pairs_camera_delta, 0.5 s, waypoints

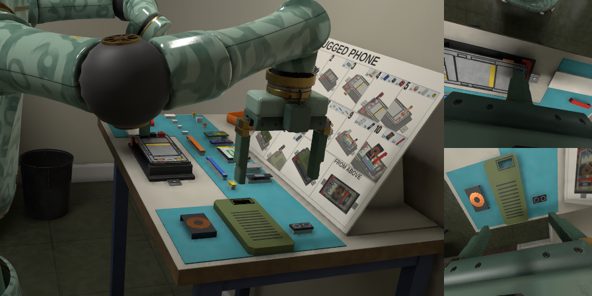R 83 36 809, -9 94 33, 94 -3 35, 110. L -164 -40 1148, -9 94 33, -36 -34 87, 0. Base. Camera 403, 10 -94 -33

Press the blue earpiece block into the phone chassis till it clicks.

R: position x=+1 y=+1 z=+1 rotation rx=+0.0 ry=+0.0 rz=+0.1 | L: position x=+0 y=-5 z=-1 rotation rx=+0.1 ry=-0.2 rz=+0.6 | base forward=+0 left=+0 turn_left=+0.0
